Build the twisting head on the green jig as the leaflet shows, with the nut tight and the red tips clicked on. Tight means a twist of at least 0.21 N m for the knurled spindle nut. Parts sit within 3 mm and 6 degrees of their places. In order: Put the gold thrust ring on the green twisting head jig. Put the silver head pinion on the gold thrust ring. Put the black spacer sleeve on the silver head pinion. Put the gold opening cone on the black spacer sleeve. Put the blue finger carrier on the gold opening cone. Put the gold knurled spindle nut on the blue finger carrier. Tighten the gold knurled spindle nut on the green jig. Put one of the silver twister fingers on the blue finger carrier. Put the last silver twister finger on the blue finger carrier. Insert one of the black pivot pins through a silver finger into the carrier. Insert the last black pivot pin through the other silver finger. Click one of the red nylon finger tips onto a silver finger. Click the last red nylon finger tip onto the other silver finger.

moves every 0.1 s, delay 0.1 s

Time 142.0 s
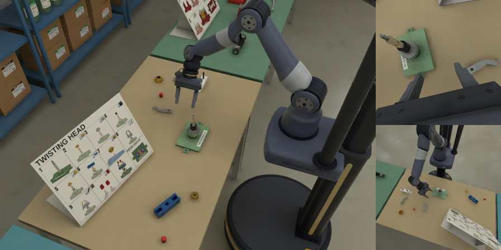C546 R495764536483589457407500537068e559652529

R471508558504519497500
R470508560505529496500
R469506561506537497500
R468506562505543498500
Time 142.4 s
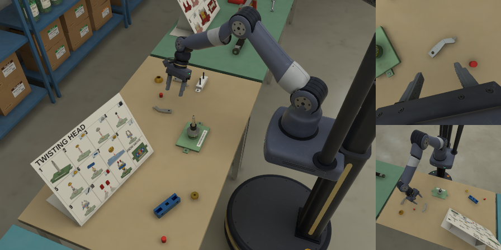C546 R482768562476592468424502565068e554665540

R469504561504544501500
R469503562502543504500
R470504561501541506500
R472507556500536506500
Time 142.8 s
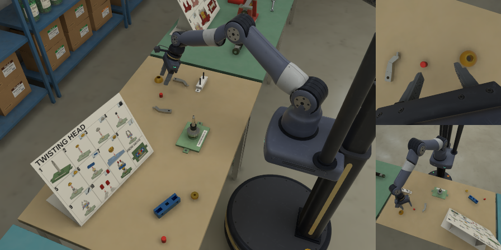C546 R468770589461592492478499598068e551675547

R478510544500527506500
R487514526500517505500
R494512512500510504500
hold
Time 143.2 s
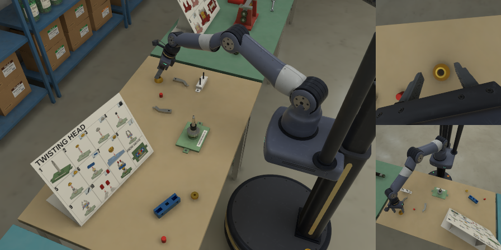C546 R461775605454589506512500599068e548690553

hold
hold
R500499499
R500501499
R501510498
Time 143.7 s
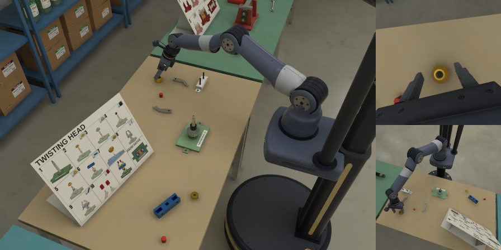C546 R460776606453588507515500599068e548691553

R502519498
R503521498
R502517499
R501509499
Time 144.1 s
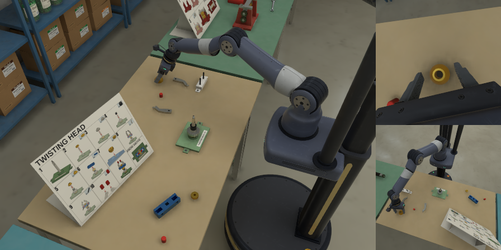C546 R460782605453588507514500599068e547694553

hold
hold
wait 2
R501499499500500500460
R501499499500500500460
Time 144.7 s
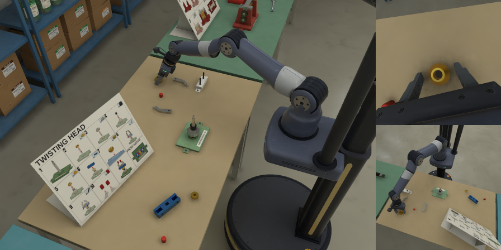C546 R460785605453588507514500599068e547696554

R501499500500500500460
R500499500500500500460
R500499500500500500460
R501499499500500500490
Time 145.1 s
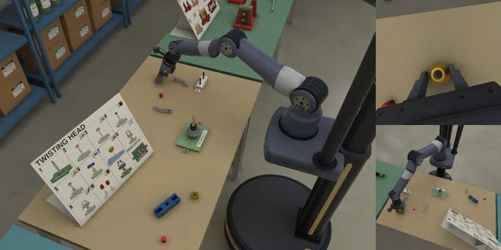C546 R460785605453588507514500599046e547696554

R501496499500500500490
R501491500500500500490
R502483497502497499500
R505477490505491497500
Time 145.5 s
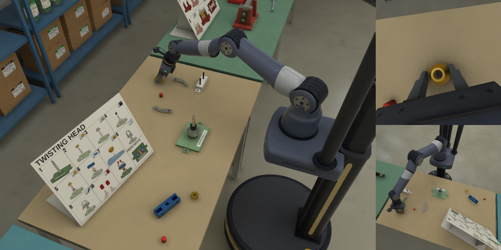C546 R460784605454588507514500599046e547695553

R509474477509481493500
R515477461512471489500
R519481451515463486500
R520485450514459485500
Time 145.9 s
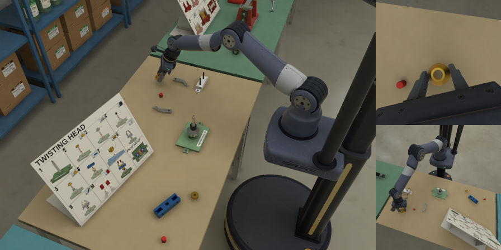C546 R464774596461592507487487598046e548681547

R519487452512458484500
R519488455511458484500
R518488456509456484500
R518488458507456484500
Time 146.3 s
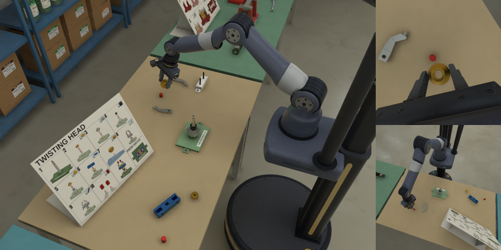C546 R472769575479597507430480568046e548668536

R517488460504456485500
R517487459502455484500
R517487460500456484500
R517486461498457485500
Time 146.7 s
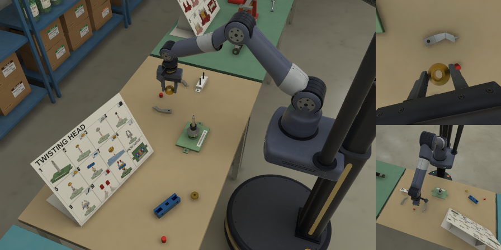C546 R479764557498600507400497507046e548662526

R517486461496456485500
R517485460494456485500
R518484458492456484500
R518482458490458484500
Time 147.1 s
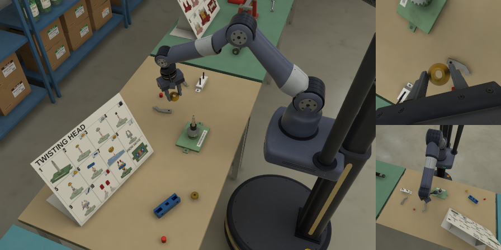C546 R486758540516599507418517445046e548658516

R518480456488457484500
R519480453486458484500
R519481453485462485500
R518483454485467487500
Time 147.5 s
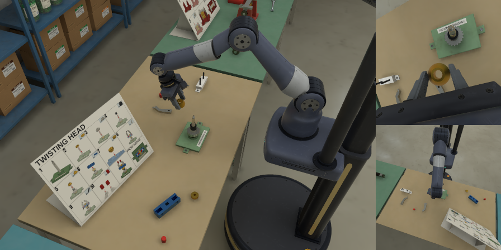C546 R494751521534594507473517405046e548656507

R515490463488474490500
R510501477492484493500
R506507490495492496500
hold
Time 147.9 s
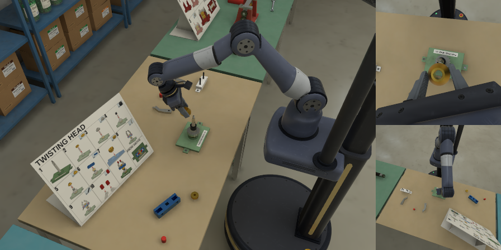C546 R500747505546589508512502401046e547656499

hold
hold
hold
R510499502
R519500503
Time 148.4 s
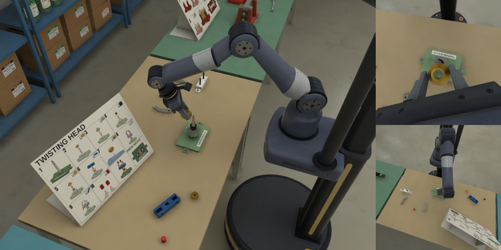C546 R500749504547588507515500401046e547656499

R520499504
R515500503
R508504502
R503509501
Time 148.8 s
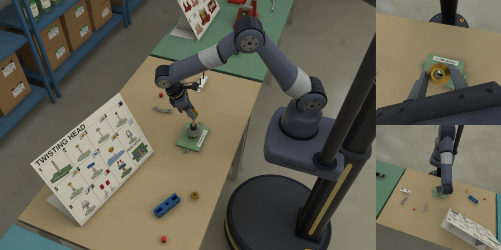C546 R507749506546588507515500401046e551652499

R501514501
R501518500
R502521500
R501522500
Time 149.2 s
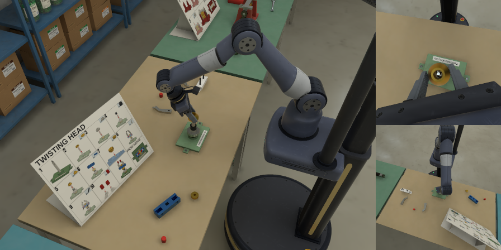C546 R508755506547588507515500401046e549654500

R501517500
R501511500500500501500
R501508500
R501507501
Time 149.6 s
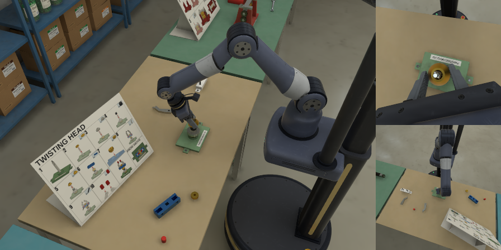C546 R508763506546588507515500401046e546658500

hold
R501500500
hold
hold
R501500500499500500510
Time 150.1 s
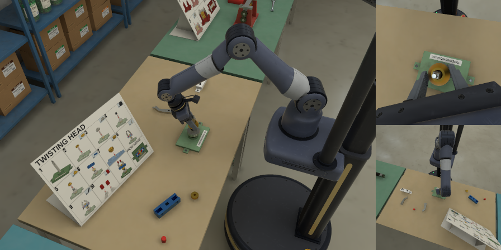C546 R508765506546588507515501401046e545659500

hold
hold
hold
R499495501
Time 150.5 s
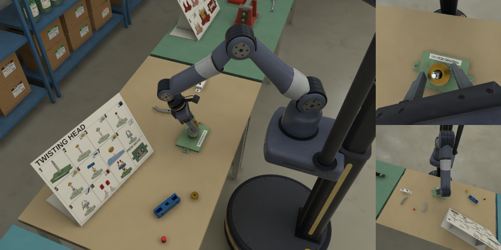C546 R508765506546588507515500401056e545659500

R495488500
R490482497500499501500
R486479492500498501500
R482484482499496502500
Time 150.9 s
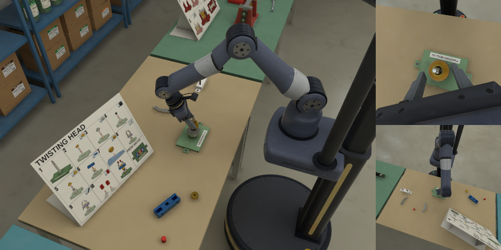C546 R505761505546589507515500401056e545658499

R479496467497494504500
R479506454496493505500
R480512447496491506500
R482514445496490507500
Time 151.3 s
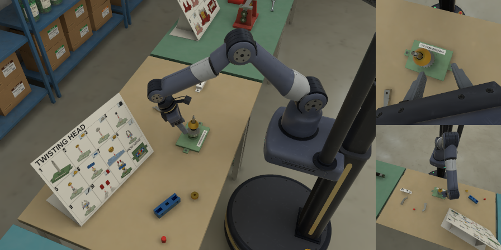C546 R496759492541591507523497403056e543661492

R484514444495489508500
R486512444495488508500
R488511445496488508500
R489510444496488508500
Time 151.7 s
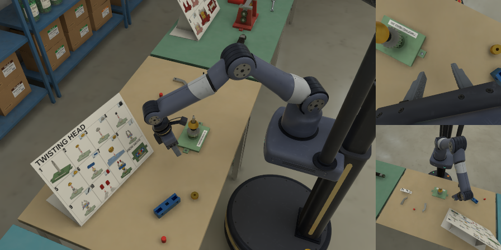C546 R488765467530595508540495408056e542666480

R489509442496487508500
R491507443497488507500
R493506441498489507500
R496506443498490507500
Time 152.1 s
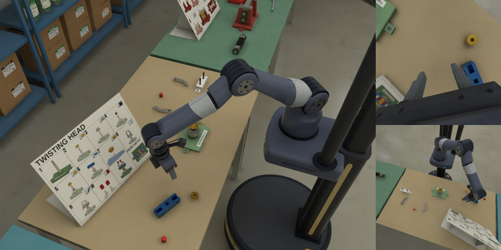C546 R483769442518598508557496418056e542672467

R498507447498491506500
R499509460499493504500
R500513478499496503500
R501511492
